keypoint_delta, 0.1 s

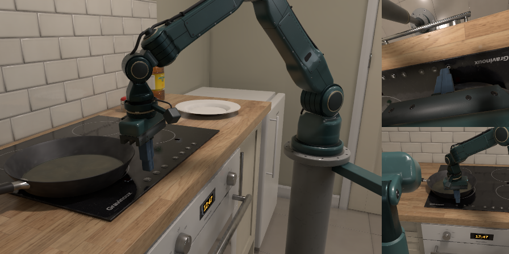R -97 289 671, 5 99 10, -41 11 -91, 0. Camera 1239, 0 29 96, 100 0 0

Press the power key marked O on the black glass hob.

R500517500502500504498501496
